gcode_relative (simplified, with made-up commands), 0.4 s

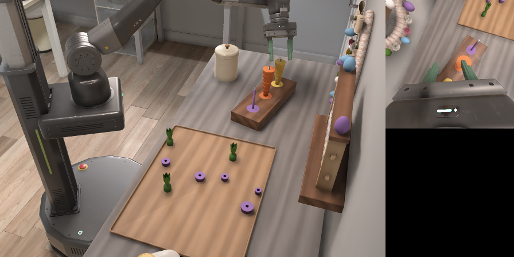R 759 -102 203, -6 -57 -82, -99 11 0, 56. Base. Camera 229 -1293 934, 13 76 -64, 98 -18 -1

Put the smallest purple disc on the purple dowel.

G91 G1 X-39.2 Y-83.2 Z-14.3 A0.0 B0.0 C0.0 S32.7
